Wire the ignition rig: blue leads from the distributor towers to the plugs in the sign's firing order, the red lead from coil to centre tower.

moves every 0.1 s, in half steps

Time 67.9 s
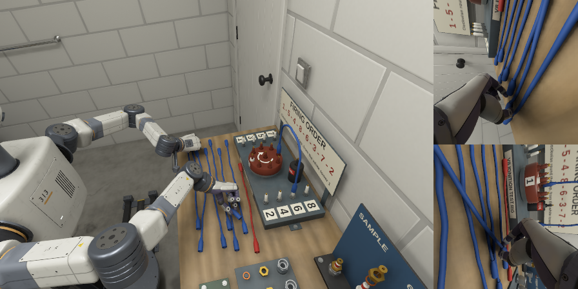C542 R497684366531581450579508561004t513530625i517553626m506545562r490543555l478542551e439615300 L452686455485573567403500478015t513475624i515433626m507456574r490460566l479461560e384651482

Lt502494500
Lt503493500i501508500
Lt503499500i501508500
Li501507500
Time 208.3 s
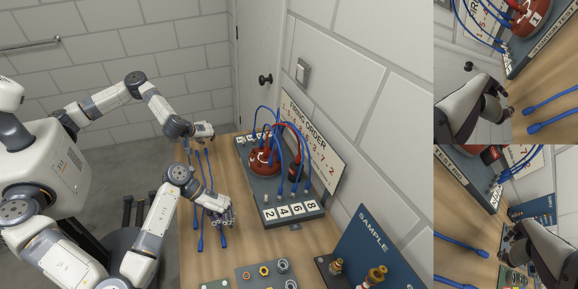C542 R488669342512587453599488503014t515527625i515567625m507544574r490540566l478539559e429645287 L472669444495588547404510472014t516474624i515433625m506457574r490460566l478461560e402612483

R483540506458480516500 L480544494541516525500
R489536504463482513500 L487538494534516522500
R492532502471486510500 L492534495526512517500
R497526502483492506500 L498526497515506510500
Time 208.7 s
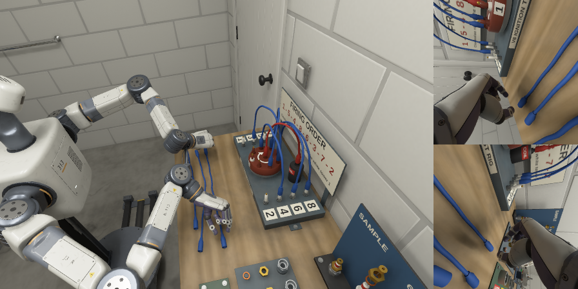C542 R486676342511574434599499516014t515527625i515567625m507544574r490540566l478539559e431645291 L469676444490574566401501483014t516474624i515433625m506457574r490460566l478461560e406613475

R498522501492496502500 L499522498508504505500
R500512500 L500512500
R500504500500500500500 L499504498500500500500
L499500498
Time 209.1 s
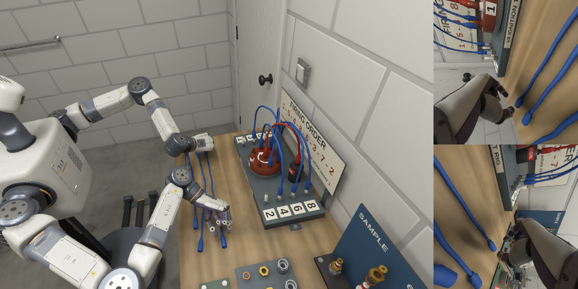C542 R486678342512573433599500517014t515527625i515567625m507544574r490540566l478539559e431646291 L469678444489573567401500484014t516474624i515433625m506457574r490460566l478461560e407615474

hold
hold
R501520502 L501520502e502504496
R502540503 L500538500
R501544502 L500542500
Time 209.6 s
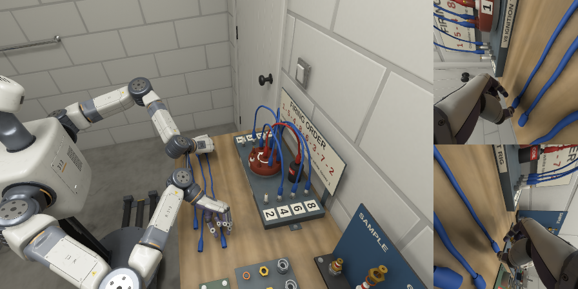C542 R486682342512573433599500517014t515527625i515567625m507544574r490540566l478539559e431647292 L469682444489573567401500484014t516474624i515433625m506457574r490460566l478461560e408616473

R501534502 L500532500
R498522501 L500520500
R498514501 L500514500
hold
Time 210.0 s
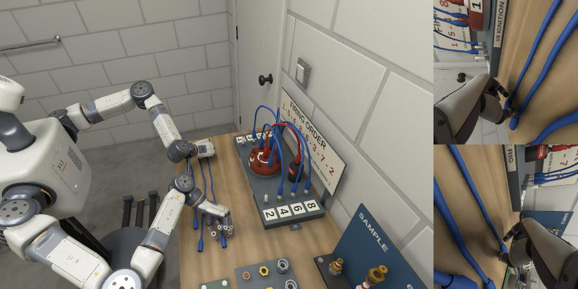C542 R486687342512573433599500517014t515527625i515567625m507544574r490540566l478539559e430650292 L469687444489573567401500484014t516474624i515433625m506457574r490460566l478461560e408619472

hold
L500500500
Rt500506500i500495500 Lt500497501i500505500
hold
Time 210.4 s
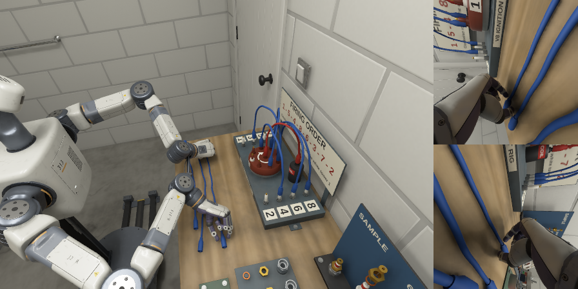C542 R486687342512573433599500517011t514529625i515565626m507544574r490540566l478539559e430650292 L469687444489573567401500484012t515473624i515435626m506457574r490460566l478461560e408620472

Ri500495500 Lt500496500i500505500
Rt501505500i501495500 Lt500494500i501505500
Rt501505500i501495500 Lt500494500i501505500
Rt501505500i501494500 Li501505500
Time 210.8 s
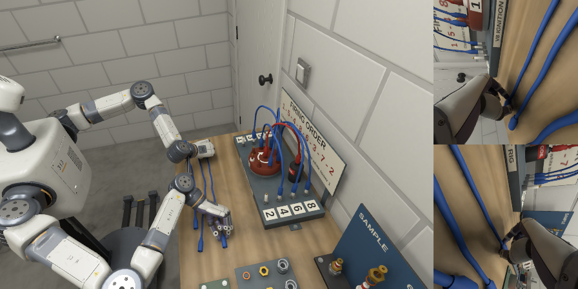C542 R486687342512573433599500517004t515534625i516562626m507544574r490540566l478539559e430650292 L469687444489573567401500484005t515468625i516439626m506457574r490460566l478461560e408620472

Rt501506498i501492498 Lt500495498i500506498
Rt502517493i503481492m500500497r500500497l501500498 Lt501484494i502517493m500500497r500500498l501500498
Rt503528487i505471486 Lt502483494i503517493r500500497
Rt502523490i504478490m500500497r500500497l501501497 Lt502486495i502513495m500500497l501500497
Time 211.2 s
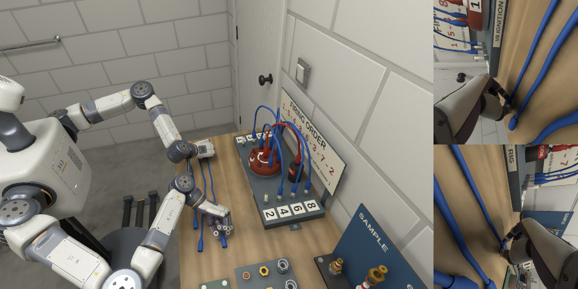C542 R486687342512573433599499517002t515535624i516559625m507544571r490540563l479539557e430650292 L469687444489573567401500484002t515467624i516442625m506457572r490460564l479461558e408620472

Rt501514495i502487495m500500497r500500497 Lm500500497r500500497
Rt502516495i502484494m500500497l501500498 Lm500500497r500500497l501500497
Rt502513496i502487495m500500497r500500497l500500498 Lm500500497r500500497
Rm500500497r500500497l500500498
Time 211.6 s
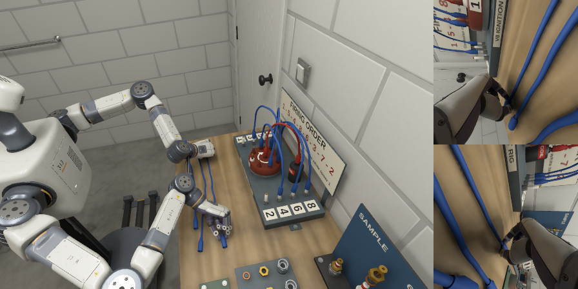C542 R486687342512573433599500517003t514534624i516559625m507544568r490540560l479540555e430650292 L469687444489573567401500484003t515467624i516442625m506456568r490460561l480461555e408620472

Rm500500497l500500498 Lm500500497r500500497l500500498
R502500499501500502500m500500497r500501497l500501498
R501494497508500502500 L499492503490500499500
R501486495520500502500m500500497l500501498 L499482505481500495500m500500497r499499498l500499499
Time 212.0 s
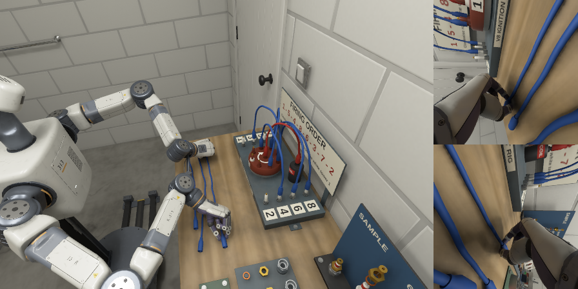C542 R486686342511576436599500517003t515535624i516559625m507544565r491541557l479541552e430650291 L469686444490576564401500484003t515467624i516442625m506456566r491460558l479461553e407619474

R500478493528500500500m500501498r499501499 L498472508472500489500
R499474491534500498500 L497468507469498484500e469486554
R499464491537502496500t502517494i502484494r499501499l500501499e477484453 L497458507467496480500t502484495i503515494m500499499r500498499l500499499e466484556
R500454493539504495500t503520493i503481493r500501499 L499446505466494478500t502481493i503518492e461482556
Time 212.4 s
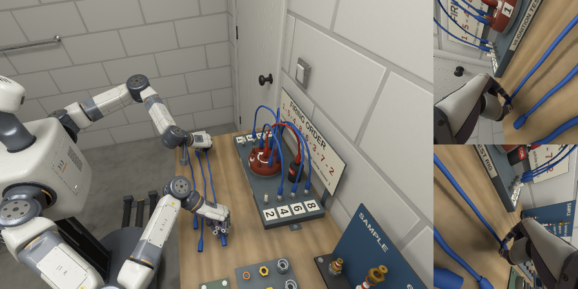C542 R486681342512589456599495515003t515535624i516559625m507545563r490542556l478542551e426648283 L469679444499589546402508482003t515467624i516442625m506456563r490459557l478459552e402617484

R500442496539504495500t503523491i504478491 L498432504466494478500t502478492i504521491m500499499l500499499
R499436498537504496500t504525489i505476489 L499424498467494480500t503475490i505523490r500499499l500499499
R504432502537506496500t504527488i505473487r500501500 L508420490465494481500t503476491i504522491
R511434507537508496500t503520492i503479491m500500499 L520422483465492481500t502485495i503514495m500500499r500499499e483484518
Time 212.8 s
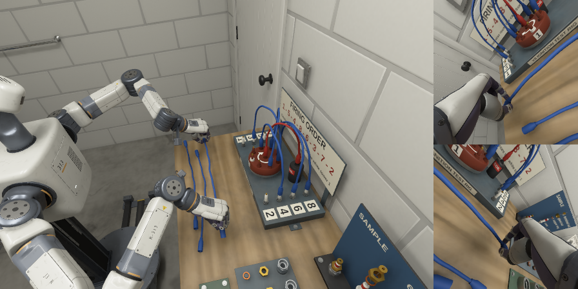C542 R487668343513597481599488509002t515536624i516559625m507545563r490543556l478542551e422645277 L470664442511597523405517474003t515466624i516442625m507455563r490457556l478458551e394614493

R519442512537508496500t502512496i502487495r500501499 L533432473466492483500t502487496i502512496e492486507
R525452515537508496500 L543446463466492483500
R532462518538510498500 L553456456465492484500
R540466520538512498500 L561464454465492484500
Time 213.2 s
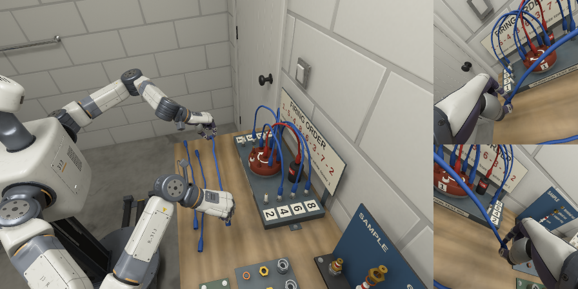C542 R492658347515599507599485499003t515535624i516560625m507545562r490543555l478542550e421643276 L480653434522598501409521464003t515466624i516442625m507455562r490457555l478458551e395613492

R546468522538512498500 L565468454465492484500
R549468519537514496500 L569468451465492484500t502485495i502514494m500500501
R552472520537514496500 L570470449466492486500t502482494i503517493e527512463
R554476524537514499500 L568474447464492487500t503479492i504520491e530512456
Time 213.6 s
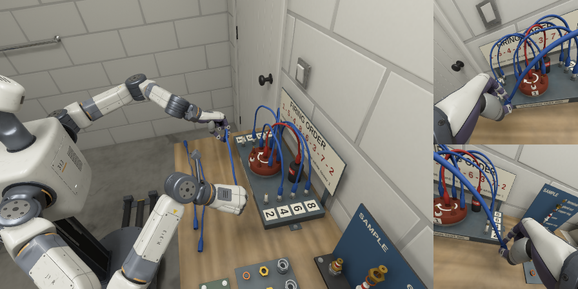C542 R503652353518593531598486486003t515535624i516560625m507545562r490543555l478542550e424645279 L495646423533592478414520453003t515466624i516442625m507455563r490457555l478458551e401616485

R556480527537514499500 L569478444462490488500t503476491i504523490e531514451
R555484530537516499500 L567486445463490489500t504474489i504525488
R555490532537516499500t502515495i503485495m500500501e517510532 L565490442464490491500t505472488i502528486
R553498533537516499500t501513496i502487496 L562496444465488493500t507472488
